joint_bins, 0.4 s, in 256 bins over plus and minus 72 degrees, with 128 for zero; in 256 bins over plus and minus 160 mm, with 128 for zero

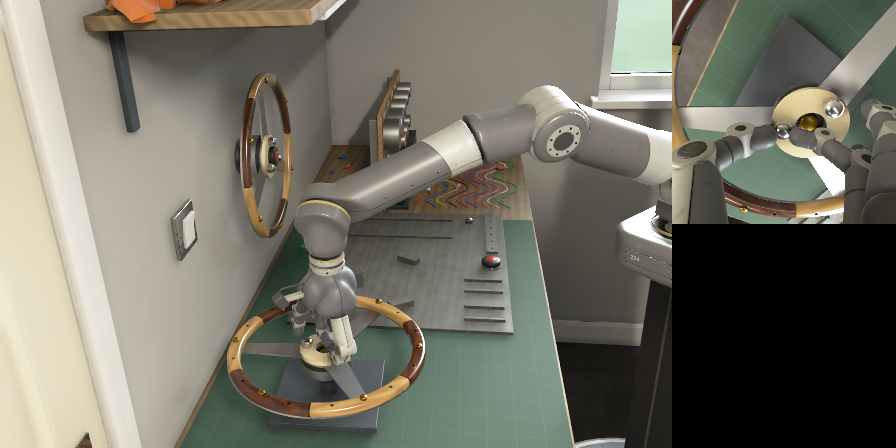R joints 11 59 -18 55 -8 81 53, 744 -249 130, -1 -3 -100, -21 -98 3, 12, tips 0 -19 158, 30 95 176, 0 15 160, -30 98 175. Torso joints 810. Base. Camera 1310 634 879, -50 -75 -43, -81 58 -6

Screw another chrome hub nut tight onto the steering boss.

121 133 110 124 143 136 203 0 128 128 128 128 128 128 128 128 128 128 128 128 128 128 128 128
